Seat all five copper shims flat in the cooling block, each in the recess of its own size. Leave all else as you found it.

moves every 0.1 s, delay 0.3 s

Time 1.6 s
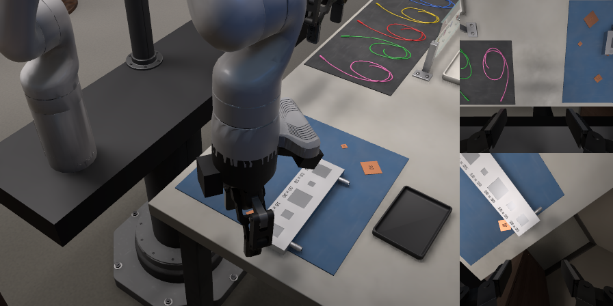C543 R507630353500600500530500405074e467500398 L548617457500600500442500419085e540496524

R523511527500482500500 L509500513
R523511526500482500500 L508500509
R522511525500482499500e511506499 L504499506
R519512522500483500500
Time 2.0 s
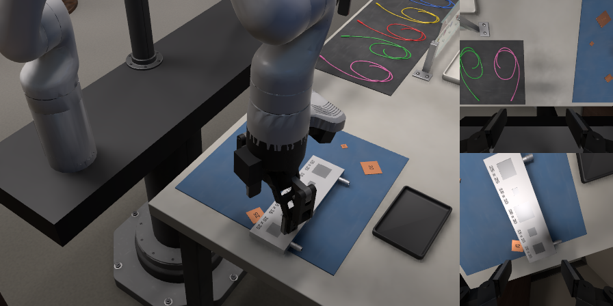C543 R519636367500600500558500419074e472502400 L553617465500600500442500419085e540494529

R514509514500486500500
R509507508500491499500
R503504503500495499500
L500501500
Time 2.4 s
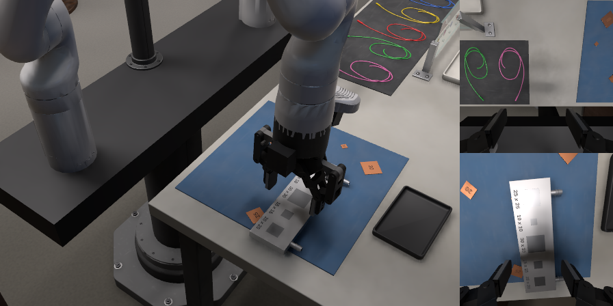C543 R528641377499600500578500437074e478504401 L555616467500600500442500419085e540494531

hold
R500500500
hold
hold
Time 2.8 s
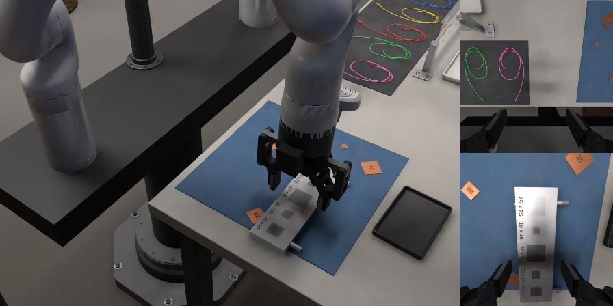C543 R529642378500600500582500442074e480506401 L555616467500600500442500419085e540494531

R503505505
R506510509
R504512508
R501509502
R500506500
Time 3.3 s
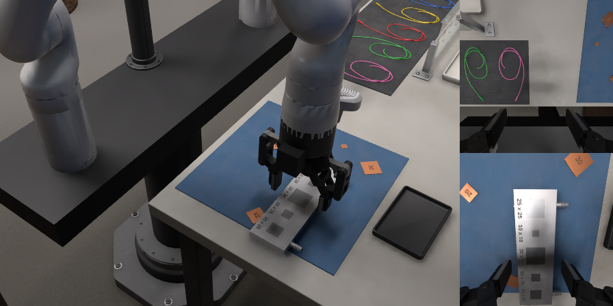C543 R530644380500600500582500442074e480506401 L555617467500600500442500419085e540494531

R500504500
hold
hold
R500500500
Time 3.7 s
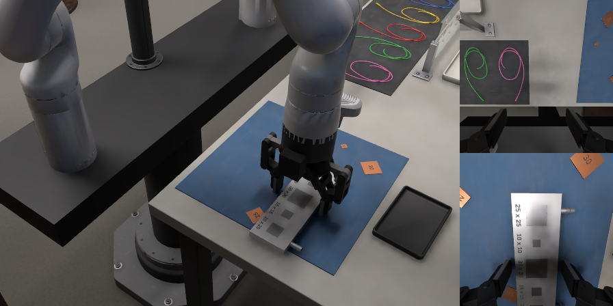C543 R531647381500600500582500442074e483508401 L555617467500600500442500419085e540494531

hold
R500500500500500500476
hold
hold
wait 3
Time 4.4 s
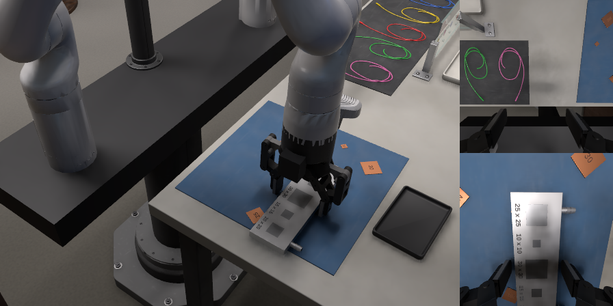C543 R531648381500600500582500442074e484508401 L555617467500600500442500419085e540494531

hold
hold
R500497500
R501495500
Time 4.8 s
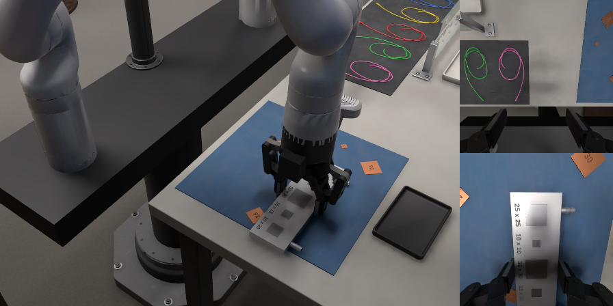C543 R531648381500600500582500442060e484508401 L555617467500600500442500419085e540494531

R504493497
R507494495
R511497492
R513498490
R512498491
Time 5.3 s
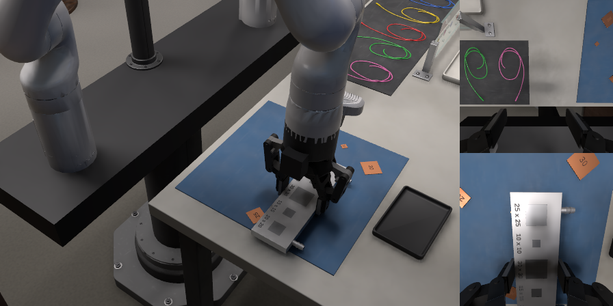C543 R532646380500600500582500442060e483508401 L555617467500600500442500419085e540494531

R508499494
R504503498
R501505499
R500505500
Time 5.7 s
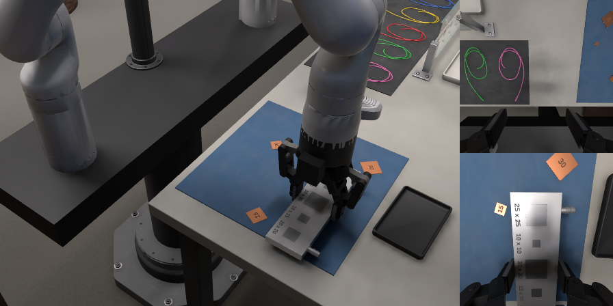C543 R537645376500600500582500442060e485510399 L555617467500600500442500419085e540494531

R499504500
R500501500
hold
hold
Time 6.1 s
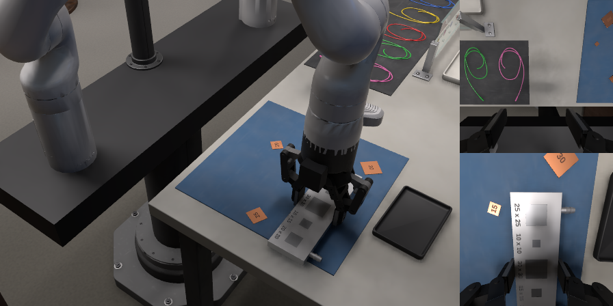C543 R537648376500600500582500442060e487511399 L555617467500600500442500419085e540494531

R500501500500500500515
hold
hold
hold
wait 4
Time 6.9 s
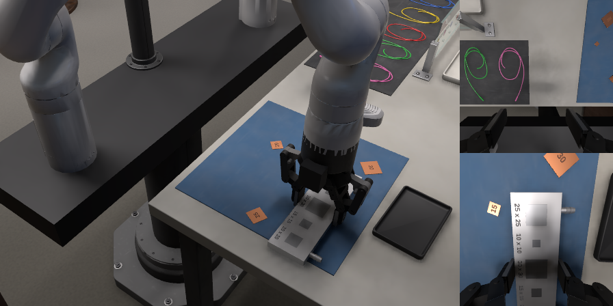C543 R537648376500600500582500442063e487511398 L555617467500600500442500419085e540494531

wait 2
R500492500
R500484500
R501478500
R500480500
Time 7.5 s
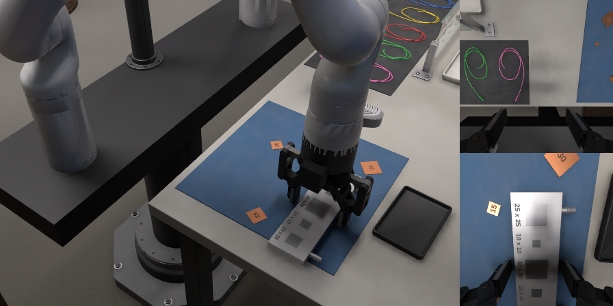C543 R537648376500600500582500442075e487511398 L555617467500600500442500419085e540494531

R500486500
hold
hold
hold
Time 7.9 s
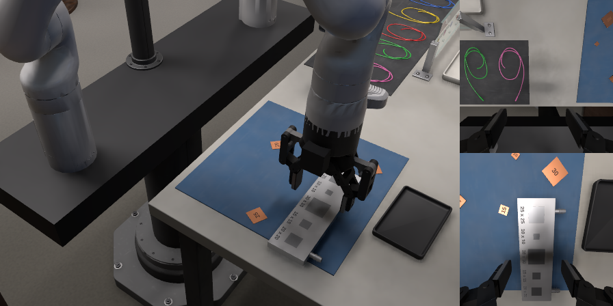C543 R537640376500600500582500442075e483508400 L555617467500600500442500419085e540494531

hold
R503501507498507501460
R506501515496514503460
R509500525496515504460
R511498529496515504500
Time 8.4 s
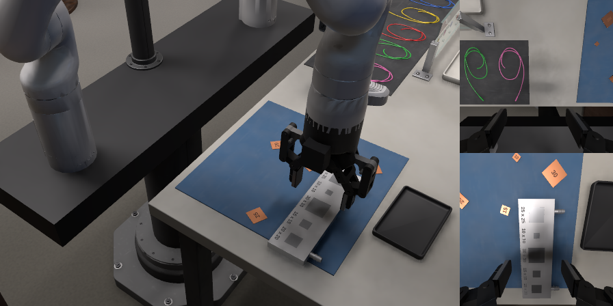C543 R537639376500600500582500442075e483507401 L555617467500600500442500419085e540494531

R513496533496515504500
R513495533496515505460
R513497531497515505462e517511522
R513500532498515505500e518514520
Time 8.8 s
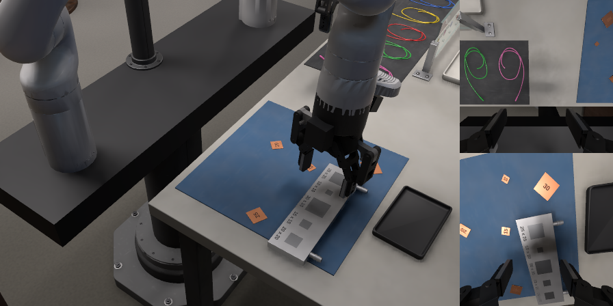C543 R541638385495600495567500426066e488509411 L555617467500600500442500419085e540494531

R513503533498515505500e520516521
R513505533498515505500e521519520
R512506528498515506500e521520517
R510508522498514505500
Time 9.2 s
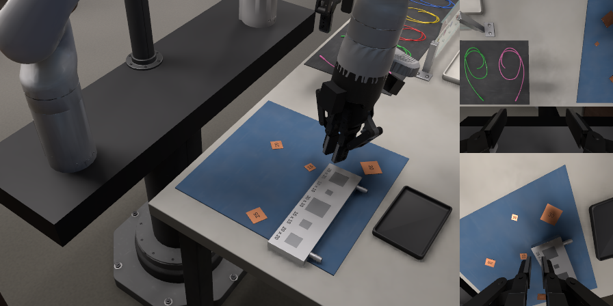C543 R546637398488599493550500413016e495513422 L555617467500600500442500419085e540494531

R506510515499510504500
R503511507500506502500
R502507502501503501500
hold
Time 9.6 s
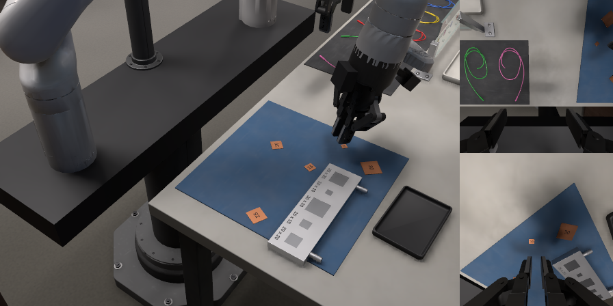C543 R551639411478597493529500404014e504521430 L555617467500600500442500419085e540494531

hold
hold
hold
R500503500
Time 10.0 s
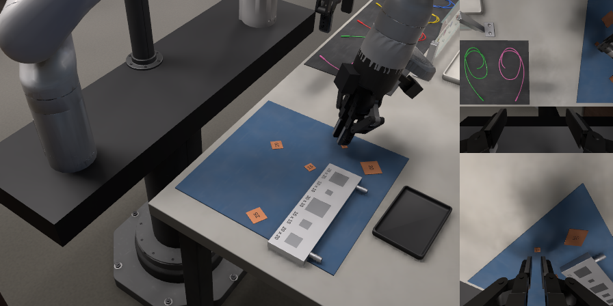C543 R553642414474596495521500402014e507525431 L555617467500600500442500419085e540494531

R501506499
R500508499
R501507499500499500500
R500506500
R500506500
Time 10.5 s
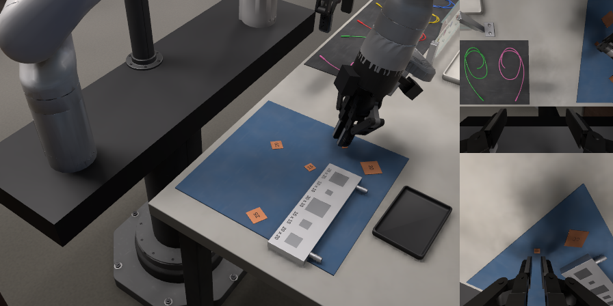C543 R553644414474596495521500402014e507525431 L555617467500600500442500419085e540494531

hold
hold
R500503500500500500495
R500502500
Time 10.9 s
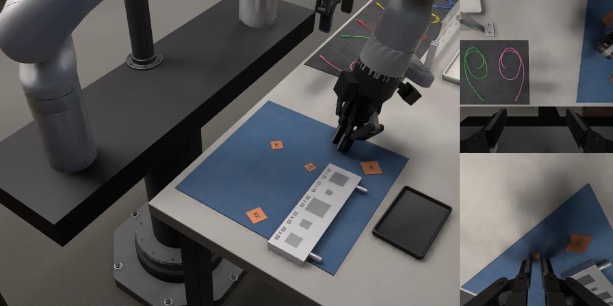C543 R553646414474597495522500402014e508526431 L555617467500600500442500419085e540494531

R500502500500500500495
hold
hold
hold
hold
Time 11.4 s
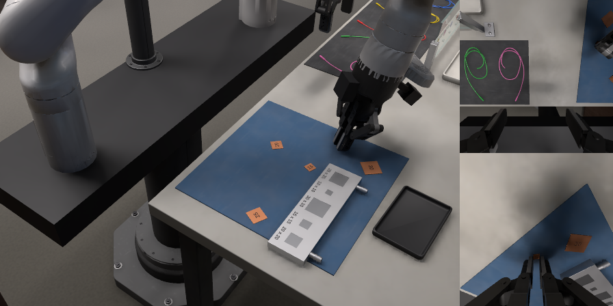C543 R553646413475597494522500402009e508526431 L555617467500600500442500419085e540494531

R497489494500492500500
R494478485500484500500
R492478475500482499500
R489489469500482500500
R487495467500481501500
R489495467500481500500
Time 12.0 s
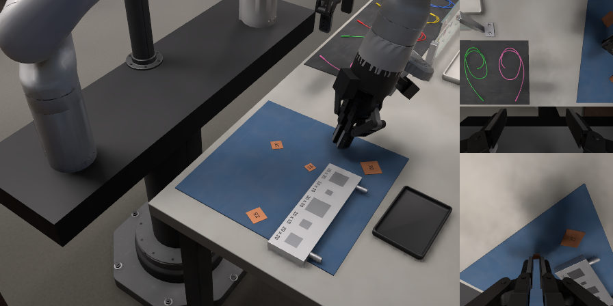C543 R552641410476597491533500406009e505523430 L555617467500600500442500419085e540494531

R489499467499482500500
R488502467499482500500
R490505472500481500500
R492507476500482500500
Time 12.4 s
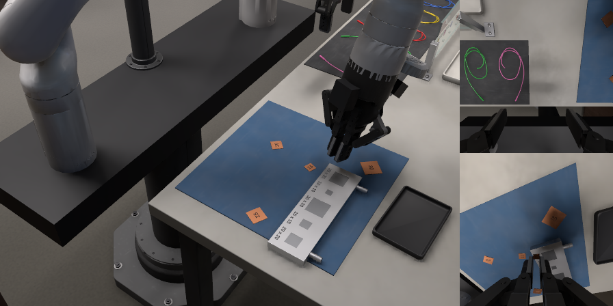C543 R548638398478597486556501417009e500517424 L555617467500600500442500419085e540494531

R495508485500487499500
R497508492499493499500
R499507497499497500500
R500506499
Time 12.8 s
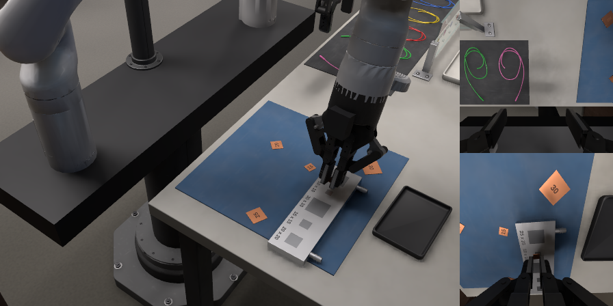C543 R543639385483597481577501436009e496514418 L555617467500600500442500419085e540494531

R500504500
hold
hold
R500501500500500500506
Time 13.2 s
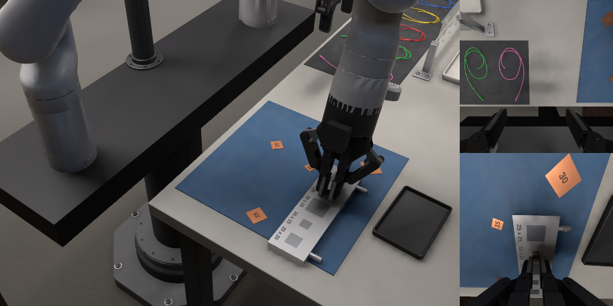C543 R542643381485597479583500444010e496515417 L555617467500600500442500419085e540494531

hold
hold
hold
hold
hold
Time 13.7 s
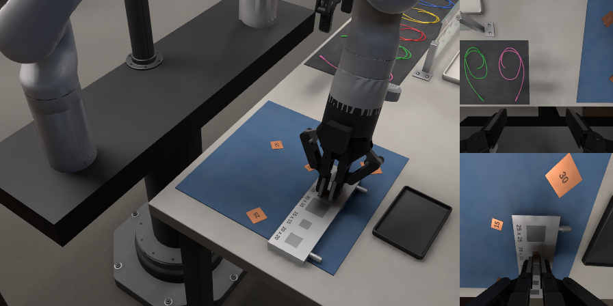C543 R542643381485597478583500444010e496515417 L555617467500600500442500419085e540494531

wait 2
R498501501500501500500
R496501502500502500500
R496501502500502500500
R497500501
R498498499
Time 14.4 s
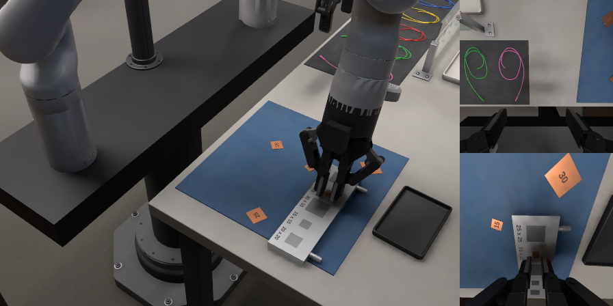C543 R541643382485597479582500443015e496514417 L555617467500600500442500419085e540494531

R498496498e496497495
R494497498
R492499499
R494502501
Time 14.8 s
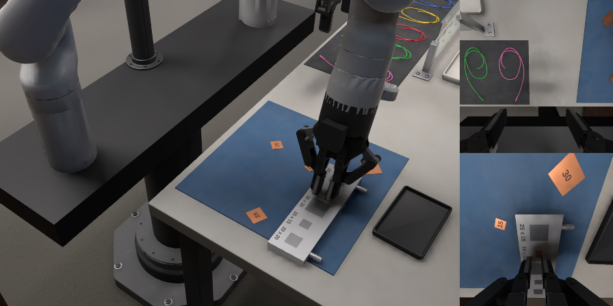C543 R540642382485597479582500442016e496514417 L555617467500600500442500419085e540494531

R498503500
R501503503
R503502504
R504501505
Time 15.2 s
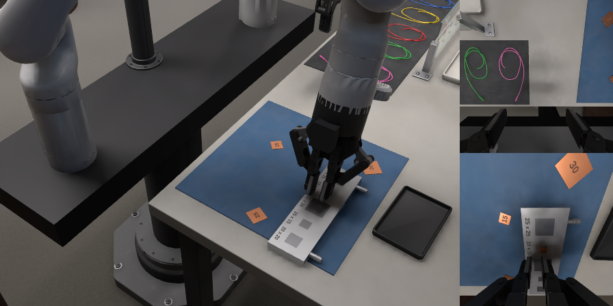C543 R538642381485597479582500442016e494512416 L555617467500600500442500419085e540494531

hold
hold
R501500500
R503496498
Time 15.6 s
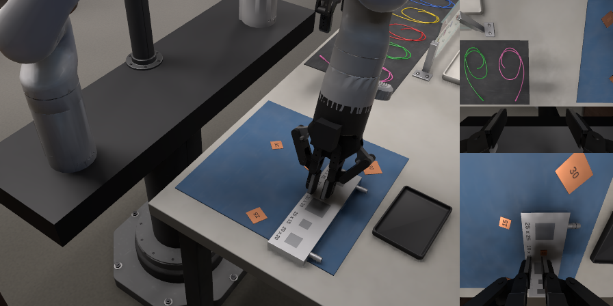C543 R539643383485597479582500442016e495513417 L555617467500600500442500419085e540494531

R505492496
R507491499
R508495503
R507498503
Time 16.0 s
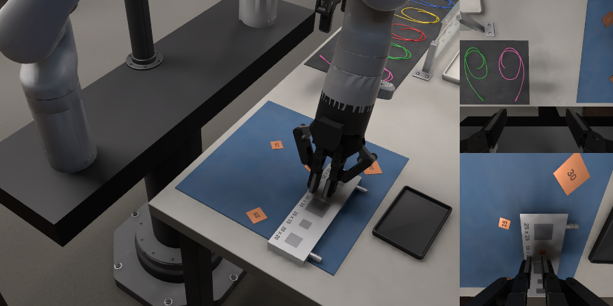C543 R540642382485597479582500442016e495513417 L555617467500600500442500419085e540494531

hold
hold
hold
R496500511500507500505
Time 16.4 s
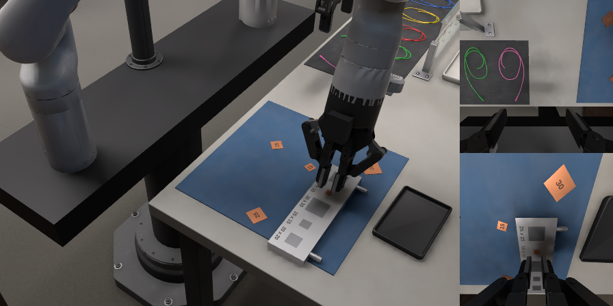C543 R542640383485597479582500442016e495513417 L555617467500600500442500419085e540494531

R492499522500513500500
R491499528500515500500
R491500526500515500500
R491505527500515500500
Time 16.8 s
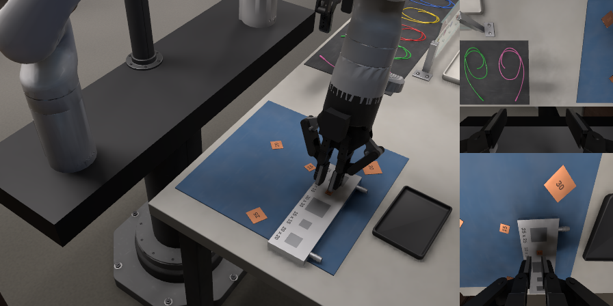C543 R541640386483597480577500436016e495513418 L555617467500600500442500419085e540494531

R492507524500514500500
R495506515501509501500
hold
hold
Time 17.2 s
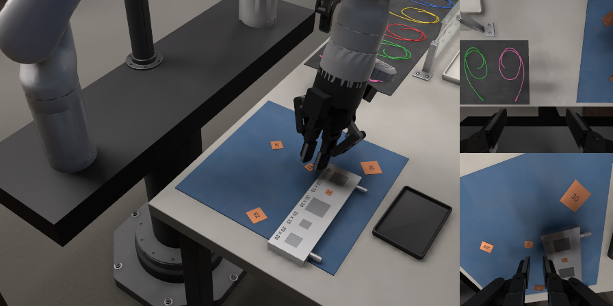C543 R537641398480597484561499421021e495513424 L555617467500600500442500419085e540494531

R500500499500500500500
hold
hold
hold
R500503500
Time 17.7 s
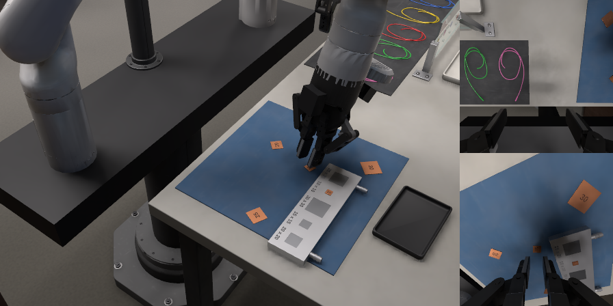C543 R536642400478597486556500417021e495513426 L555617467500600500442500419085e540494531

R499507499500501500500
R499509499
R500508499500501500500
R500506500
R499505500
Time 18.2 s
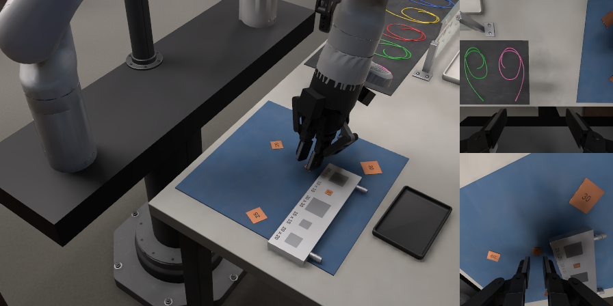C543 R536644400478597486556500417021e496514426 L555617467500600500442500419085e540494531

hold
R500501500
hold
hold
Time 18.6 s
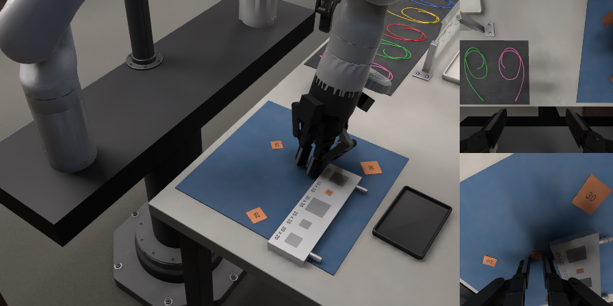C543 R536646400478597486555500417021e498515426 L555617467500600500442500419085e540494531

R500502500500500500492
hold
hold
hold
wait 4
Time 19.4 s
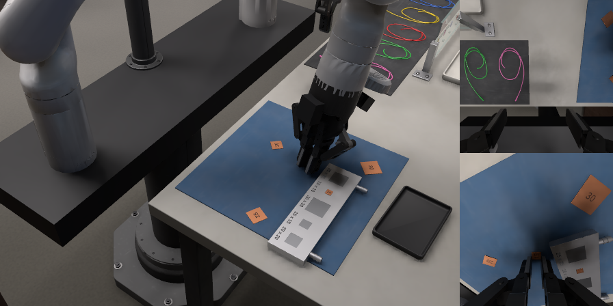C543 R536646400478597486555500417014e498515426 L555617467500600500442500419085e540494531

R500489500
R499478497
R498478483500495499500
R494489467500491500500
R492494459500489501500
R494496460500488500500
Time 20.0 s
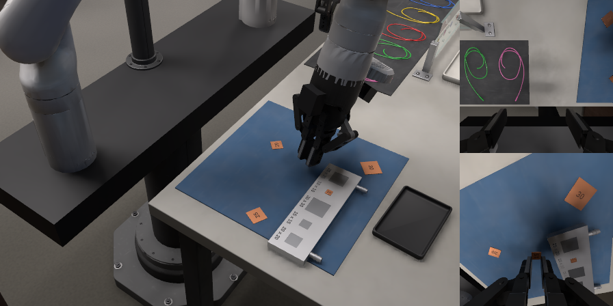C543 R536641399479597486555500417014e495513426 L555617467500600500442500419085e540494531

R494500460500488500500
R493502460500489500500
R494505465500489500500
R495507471499489500500e497500482
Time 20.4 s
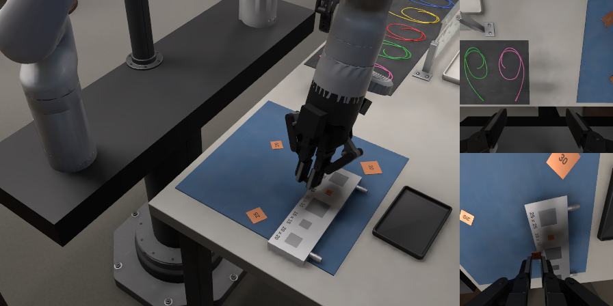C543 R534638384481597483568500427014e491510418 L555617467500600500442500419085e540494531

R497509482499492500500e499501487
R498508491499495499500e501502494
R500507497e502502499
R500505498500500500500
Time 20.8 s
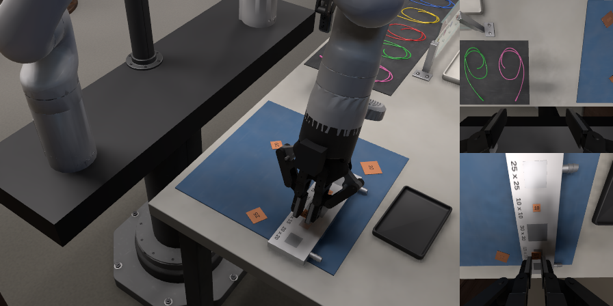C543 R531640368484597480579501439014e490511410 L555617467500600500442500419085e540494531

R500504500
hold
hold
R500501500500500500507
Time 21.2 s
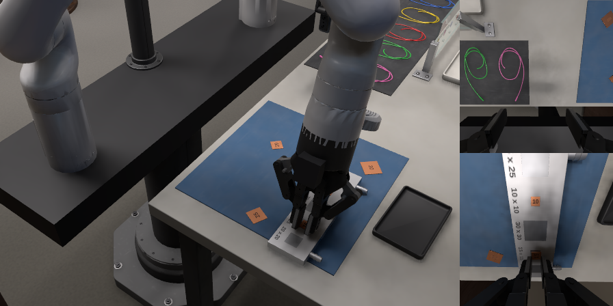C543 R530643365485597479582500443014e491512408 L555617467500600500442500419085e540494531

hold
hold
hold
hold
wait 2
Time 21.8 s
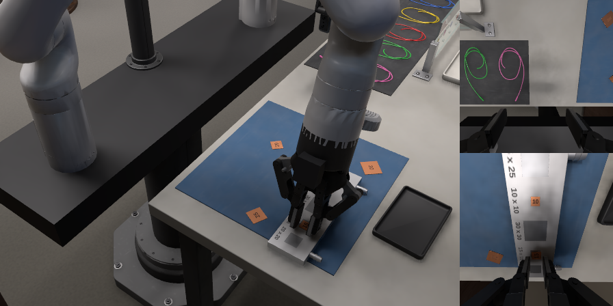C543 R530643366485597479582500443021e491512408 L555617467500600500442500419085e540494531

hold
R498501501
R497501502
R496501503
R497500502
R497498500
R497496497
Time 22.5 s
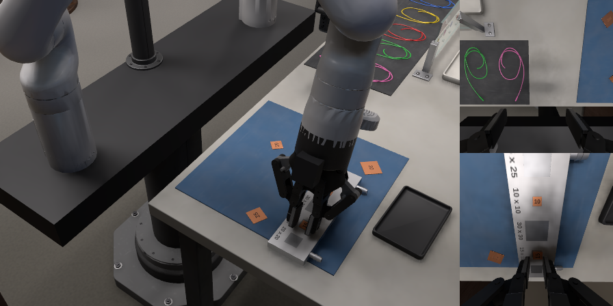C543 R530643366485597479582500443021e491511408 L555617467500600500442500419085e540494531

R492496497
R489499499
R492503501
R498504500
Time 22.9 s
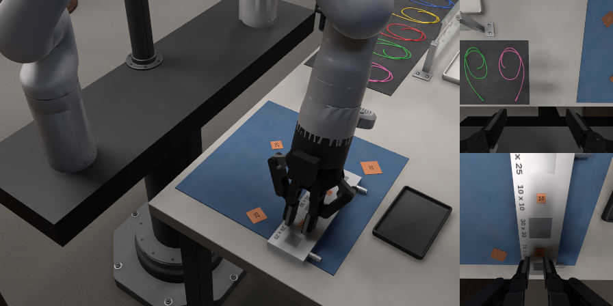C543 R528642366485597479582500443021e490511408 L555617467500600500442500419085e540494531

R501503502
R502502504
R503501505
R503501504
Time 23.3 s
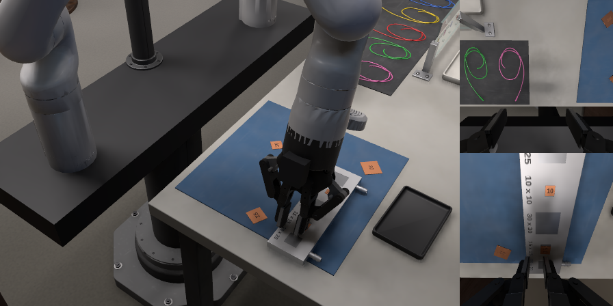C543 R526643366485597479582500443021e488509408 L555617467500600500442500419085e540494531

hold
R502500500
R504496497
R507492496
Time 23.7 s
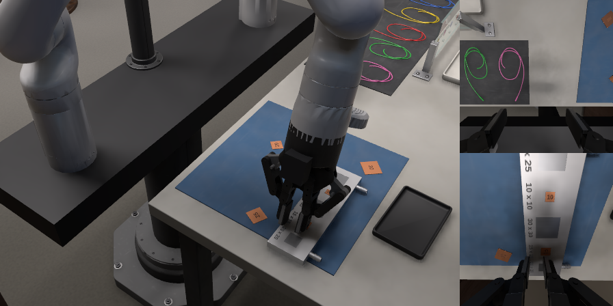C543 R526643367485597479582500442021e489510409 L555617467500600500442500419085e540494531

R509492499
R510495503
R508498504
hold
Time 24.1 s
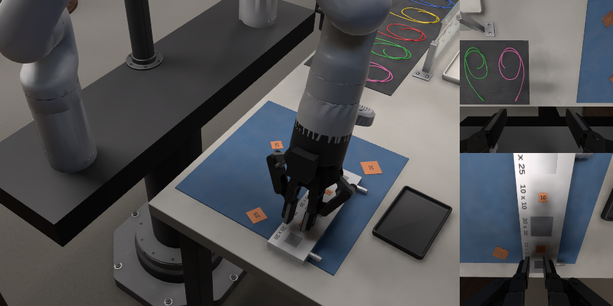C543 R528641366485597479582500443021e489510409 L555617467500600500442500419085e540494531

R500500500
hold
R500499501500499500504
R499499510500492500500
R497499522500485500500
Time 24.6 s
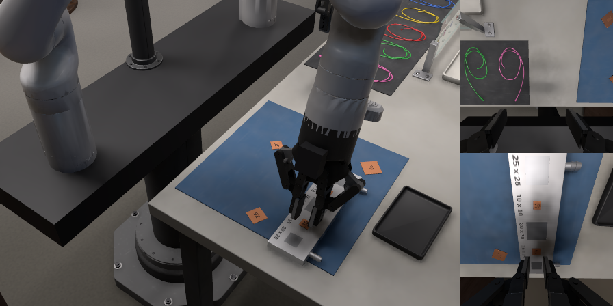C543 R531640367485597479582500443021e490510409 L555617467500600500442500419085e540494531

R495495535500482500500
R494490543499482500500
R494491549500481500500
R493495549500481500500
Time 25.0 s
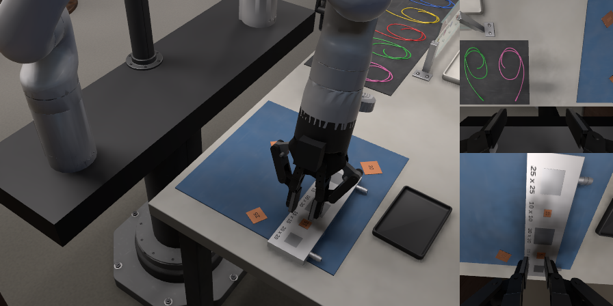C543 R530640372487597478588501453025e487508411 L555617467500600500442500419085e540494531

R493500548500482500500
R493503549500482500500
R494507542500482500500
R495510535500483500500
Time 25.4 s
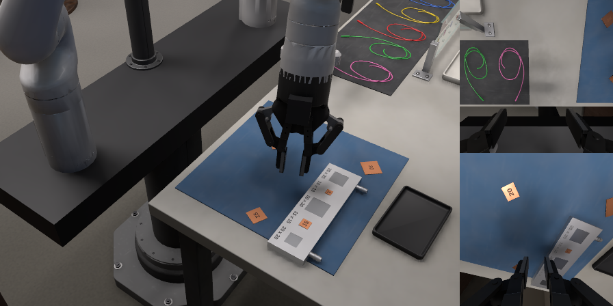C543 R528636392495597475598500479025e479502421 L555617467500600500442500419085e540494531

R497515523500487500500
R498517512501492500500
R499512504501497500500
hold
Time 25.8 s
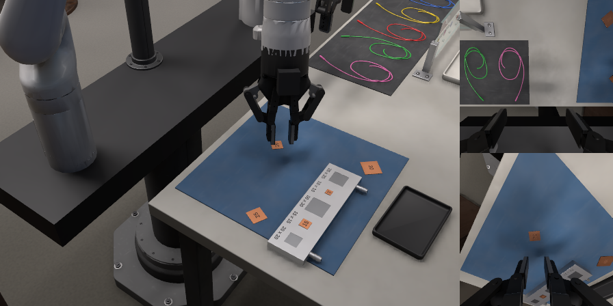C543 R525639409501597474600500503025e475500428 L555617467500600500442500419085e540494531

hold
hold
hold
R500502499
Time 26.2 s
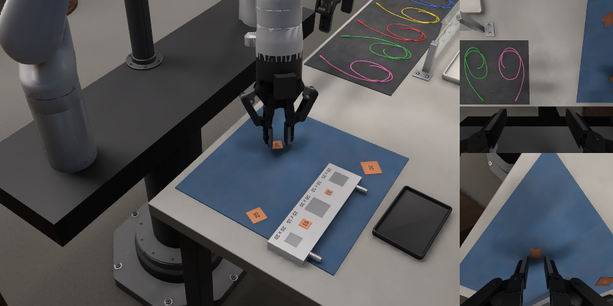C543 R525644414504597474599500514025e478502430 L555617467500600500442500419085e540494531

R500504498
R499506498
R500505499
hold
hold
